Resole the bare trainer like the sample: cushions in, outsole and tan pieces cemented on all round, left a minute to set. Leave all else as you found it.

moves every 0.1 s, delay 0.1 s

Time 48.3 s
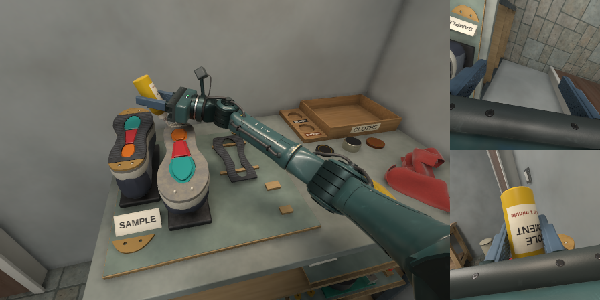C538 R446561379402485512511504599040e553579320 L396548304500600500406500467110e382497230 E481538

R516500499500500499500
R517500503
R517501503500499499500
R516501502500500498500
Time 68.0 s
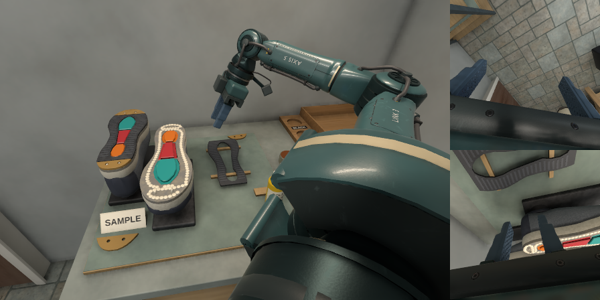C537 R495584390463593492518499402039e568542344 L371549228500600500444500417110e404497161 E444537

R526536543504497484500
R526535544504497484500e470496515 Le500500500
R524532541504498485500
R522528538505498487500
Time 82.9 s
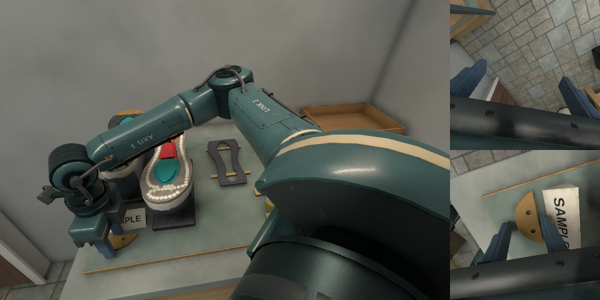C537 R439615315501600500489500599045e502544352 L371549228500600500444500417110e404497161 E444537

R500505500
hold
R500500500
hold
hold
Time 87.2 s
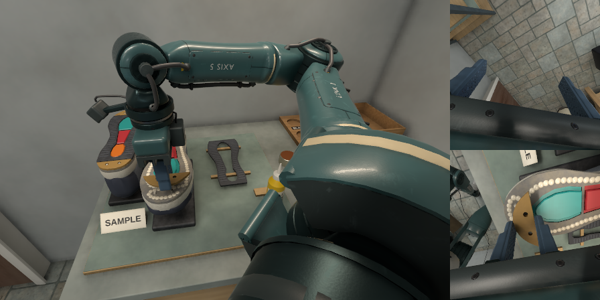C537 R471577325500600500487500599030e539533354 L371549228500600500444500417110e404497161 E444537

R498503496
R498503496
R498503495
R498503495
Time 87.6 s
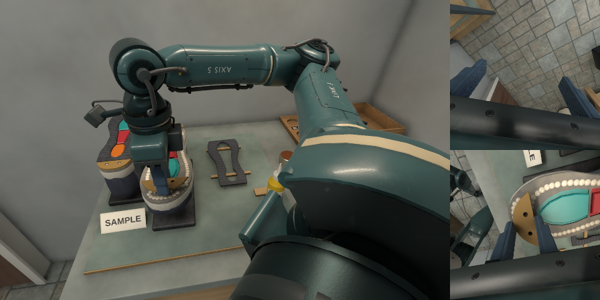C537 R470578323500600499487501599030e537533355 L371549228500600500444500417110e404497161 E444537

R498503496
R498503498
R499504499
R500505500
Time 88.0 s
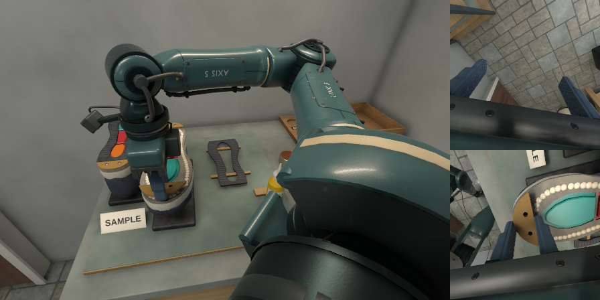C537 R469580322500600499487501599030e536533355 L371549228500600500444500417110e404497161 E444537

R500504500
R500504500
R500504500
R500500500
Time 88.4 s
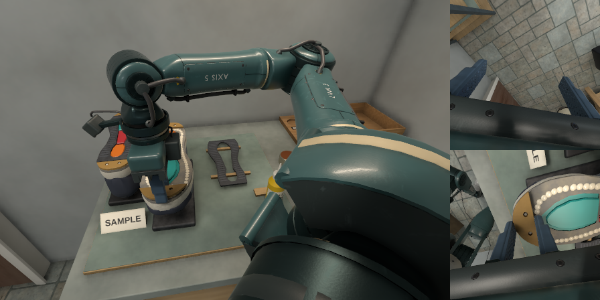C537 R469582322500600499487501599030e536534355 L371549228500600500444500417110e404497161 E444537

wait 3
R500499500500500500507
hold
R500500500500500500507
R500498500
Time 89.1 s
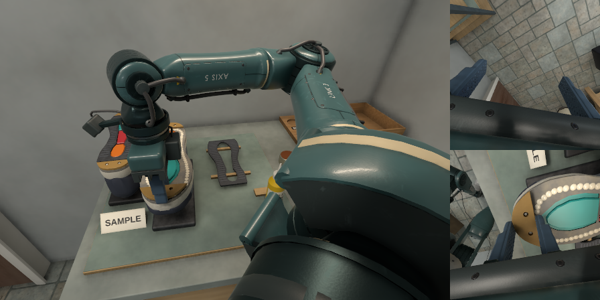C537 R469581322500600499487501599033e536534355 L371549228500600500444500417110e404497161 E444537

R500496500
R500495500500500500507
R500495500
R500498500
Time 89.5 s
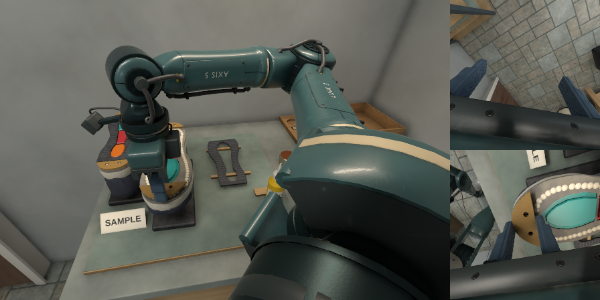C537 R469580322500600499487501599033e536533355 L371549228500600500444500417110e404497161 E444537

R500501499
R501504499
R501504500
R500504500
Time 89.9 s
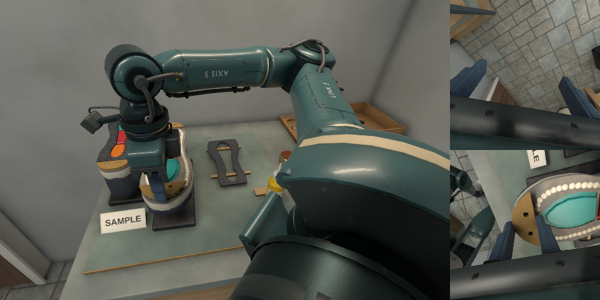C537 R469580321500600499487501599033e536534355 L371549228500600500444500417110e404497161 E444537

R500504500
R500504500
R500503500
R500503500
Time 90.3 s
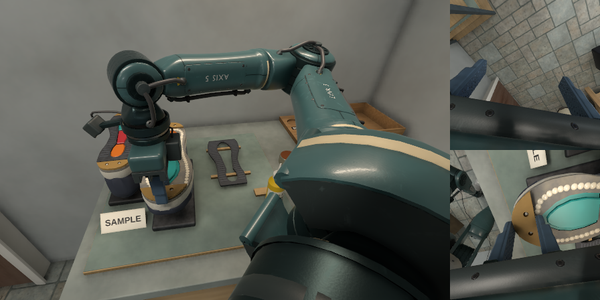C537 R469582321500600499487501599033e536534355 L371549228500600500444500417110e404497161 E444537

R500503500
R500500500
hold
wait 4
R500500500500500500510
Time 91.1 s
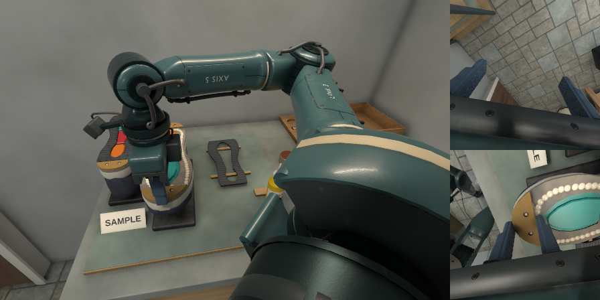C537 R469582321500600499487501599033e536534355 L371549228500600500444500417110e404497161 E444537

R500500500500500500508
hold
hold
R500496501
R501487502
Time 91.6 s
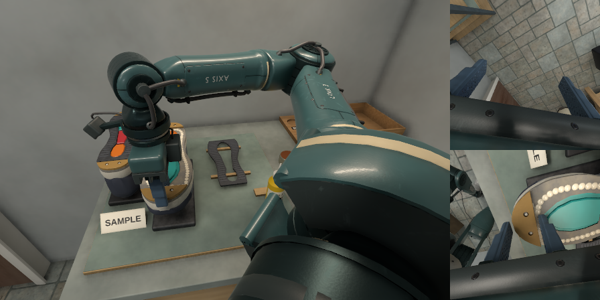C537 R469582321501600499487501599041e536534355 L371549228500600500444500417110e404497161 E444537

R505483510501505500540
R515488527501516500540
R523493542500525500540
R528497551500529500534
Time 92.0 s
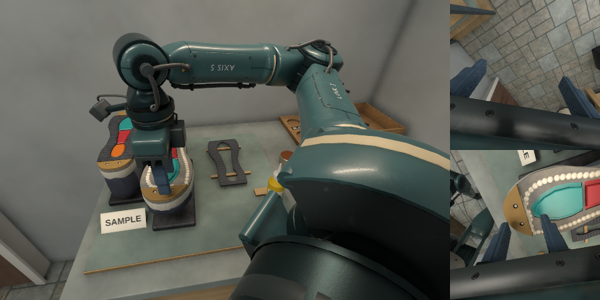C537 R474576330500600500503500600055e546535353 L371549228500600500444500417110e404497161 E444537

R529499554500530500500
R529501553500531500500
R529504553501532500500
R528511552501533500500
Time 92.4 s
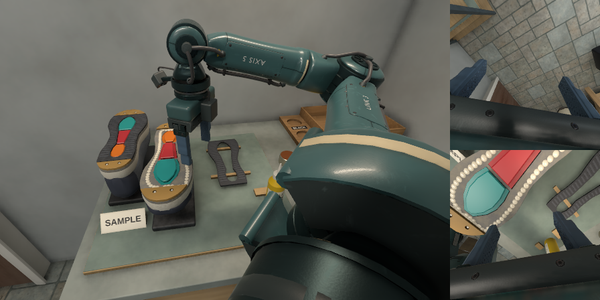C537 R487576353500600499547501588085e561540348 L371549228500600500444500417110e404497161 E444537

R525521548500534500500
R521535541500534500500
R517545533501533499500
R513548525501530500500
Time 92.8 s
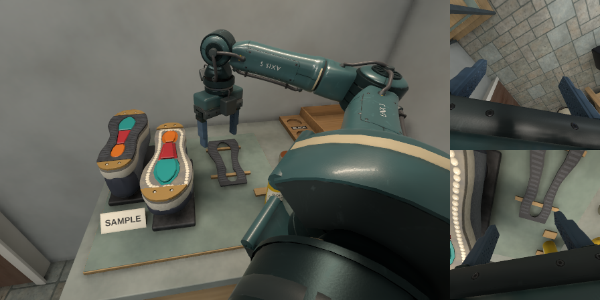C537 R498588372500600499585501553085e567542345 L371549228500600500444500417110e404497161 E444537

R510545519500526500500
R507534514500519500500
R503520508501511500500
R501509503501505500500
